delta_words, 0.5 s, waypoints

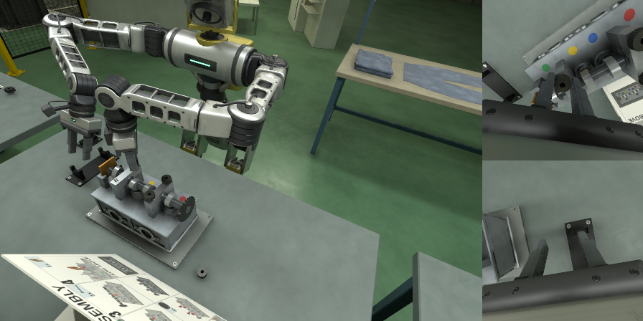R -452 558 592, -19 91 -38, -90 0 44, 49. L -251 500 506, 0 100 0, 30 0 -95, 26. Base. Camera 681, 6 68 73, 100 -9 0

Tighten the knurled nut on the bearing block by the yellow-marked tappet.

R right 0 tipaway 0 L up 1 tipaway 0 open 10 B500500501
